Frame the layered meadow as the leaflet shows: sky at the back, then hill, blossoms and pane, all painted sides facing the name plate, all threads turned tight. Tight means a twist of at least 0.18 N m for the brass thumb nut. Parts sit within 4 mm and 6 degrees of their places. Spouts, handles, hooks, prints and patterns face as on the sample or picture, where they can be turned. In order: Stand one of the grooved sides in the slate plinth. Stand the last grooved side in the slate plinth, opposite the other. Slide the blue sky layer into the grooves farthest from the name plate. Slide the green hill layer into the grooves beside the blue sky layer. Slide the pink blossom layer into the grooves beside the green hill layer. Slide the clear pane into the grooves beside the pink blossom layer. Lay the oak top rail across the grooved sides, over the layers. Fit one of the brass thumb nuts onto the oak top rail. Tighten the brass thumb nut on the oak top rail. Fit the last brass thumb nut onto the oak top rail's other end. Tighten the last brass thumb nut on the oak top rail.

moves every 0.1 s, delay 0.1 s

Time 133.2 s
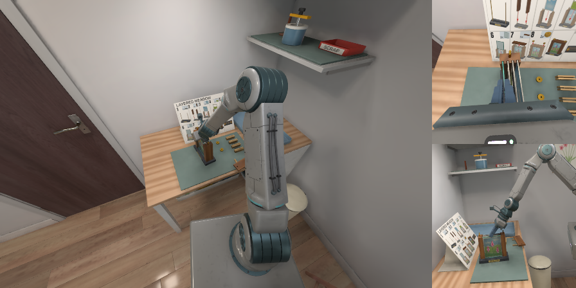C549 R470664400470581551587501550004e521548326

R502473497493493495500
R507470496491492494500e466485470
R512472494490490493500e481489477
R521480492490490492500
R527489490490490491500
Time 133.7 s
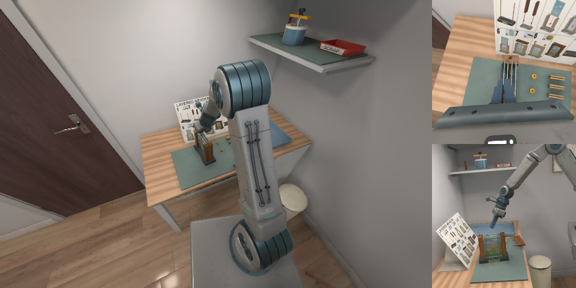C549 R473652398472589536579500561004e507540313

R530495489490490491500
R533499489490490490500
R535501488491490490540
R535502488491490490540
R535502489492490490540
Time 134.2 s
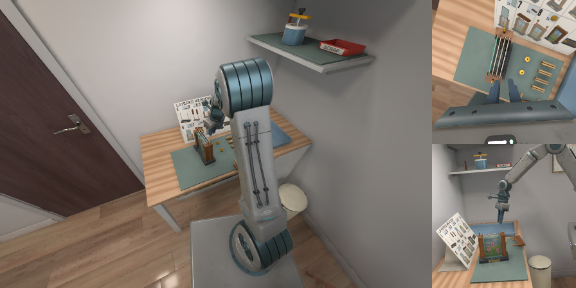C549 R489649392483597515566500575018e508539312

R532504490492490490529
R527506491493491490500
R517510494495493492500
R508512497497492495500
R503508499499477497500
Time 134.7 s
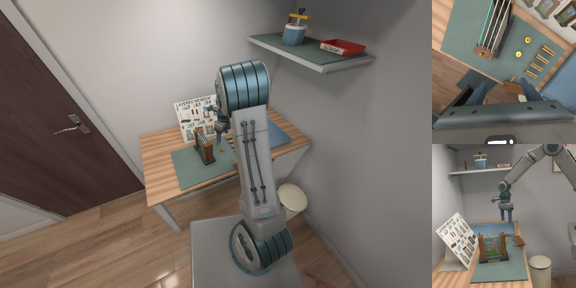C549 R505652387500600499551501586073e508541314

R501503500500460499500
R500500500500452500500
R500500500500451500500
R500500500500451500500
R500500500500450500500
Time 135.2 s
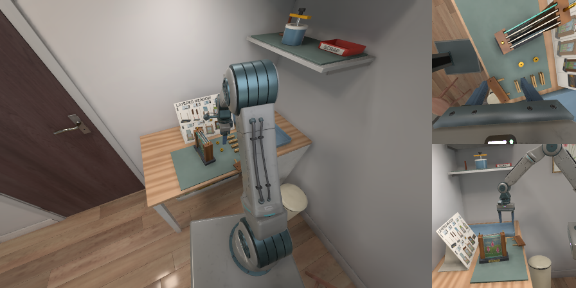C549 R505653387501600499476501597073e512541316

R501499500500450500500
R501500501500451500500
R500500501500451500500
R500500500500451500500
R500500500500450500500e517501504
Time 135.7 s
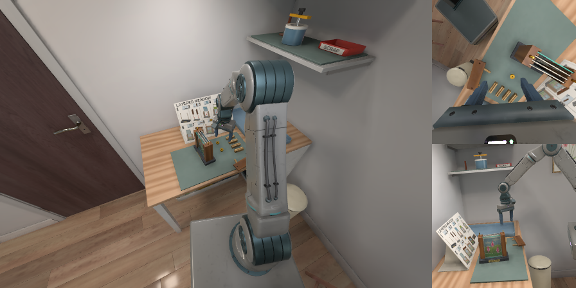C549 R505653387500600499407500538073e519541318

R500500500500450500500
R500500500500451500500
R500500500500451500500
R500500500500451500500
R500500500500451500500
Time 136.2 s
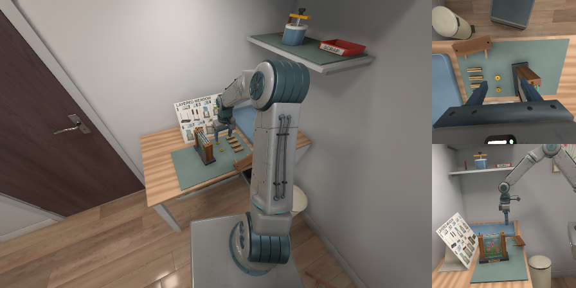C549 R505653387499600499415498448073e528542320

R500500500500450499500
R500500500500450499500
R500500500500451500500
R501501499499454500500
R507503498500469497500
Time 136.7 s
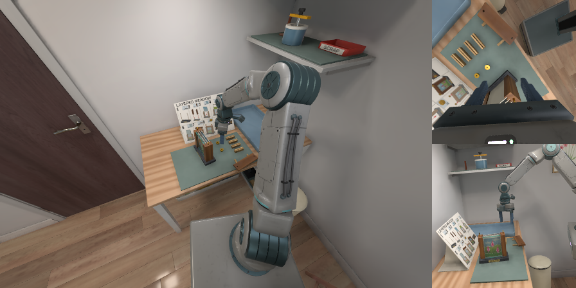C549 R505653387500600498491498400073e534544321

R514507497501486495500
R523511494501492492500
R531514493501492489500
R534516492502491487500
R534516492503490487500e498499498
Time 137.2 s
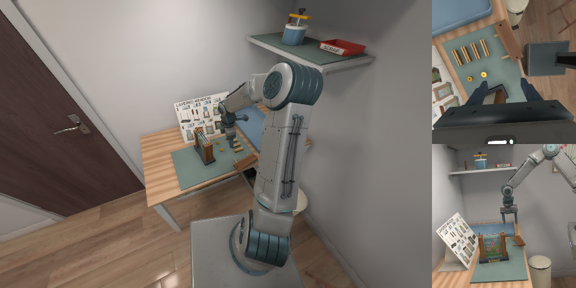C549 R515658385511599499518497402073e536544322

R534517493504489487500
R534519494504490488500
R529523494504490488500
R526526495505490487500
R521530497506490487500
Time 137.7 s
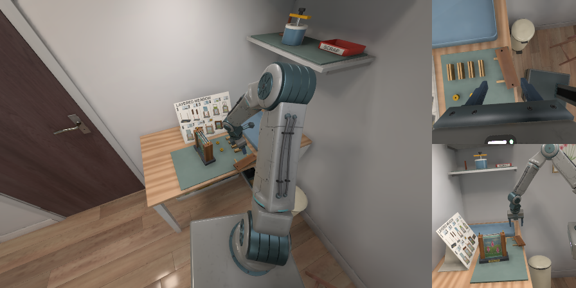C549 R533668381533594510536498407073e533544322

R517533498506490488500
R513536499506490489500
R509536501506491490500
R504530501505493492500
R502521501503495495500
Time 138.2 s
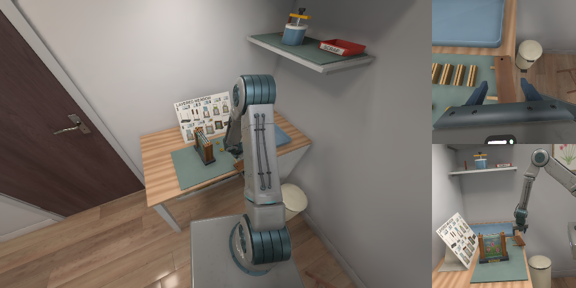C549 R542688380549582529553498416073e520554333

R501510501502497498500
R500503500501499499500
hold
hold
hold
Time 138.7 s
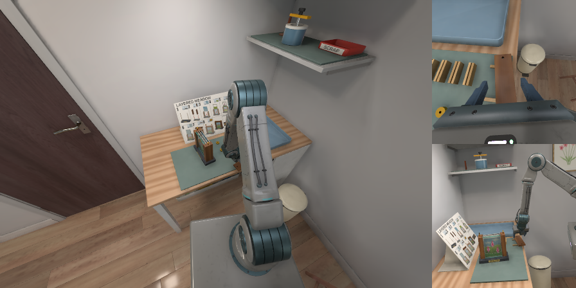C549 R542692380551580533557498418073e517560338

R504506502
R506514504
R507518505
R507517504
R507515504
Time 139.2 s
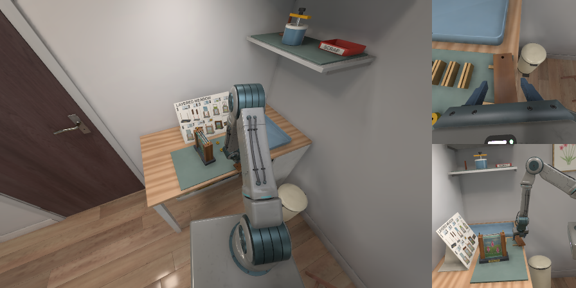C549 R544697381551580533556498417073e518564341

R505513503
R503508502
hold
R500500500501500500500
R500499500501500500460
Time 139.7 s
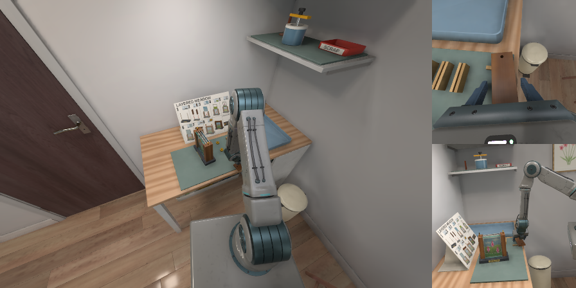C549 R546703382551580533556498417073e519569345

R500500500500500500460
R500500500500500500460
R500500500500500500490
R500500500500500500490
R500500500500500500490
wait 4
R499489500500496500500
R499477501500492500500
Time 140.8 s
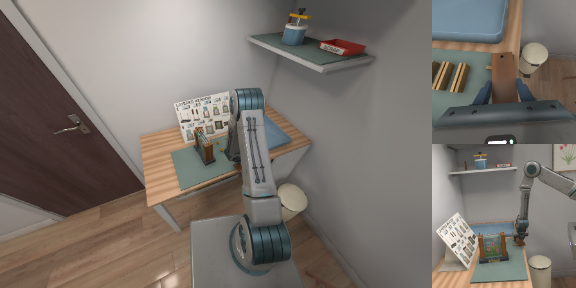C549 R546702382551579534557498418053e519569345

R497465502500488500500
R495458502500484500500
R492456503500482500500
R489458503500482500500
R485462504500482500500
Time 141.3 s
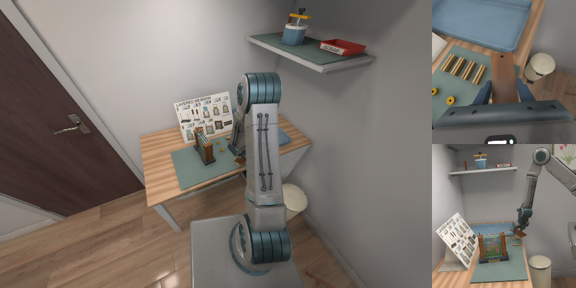C549 R543682384539580546577499436053e522552332

R482466505500482500500
R479469505500482500500
R476473506500482500500
R473477506500482500500
R470481507500482500500
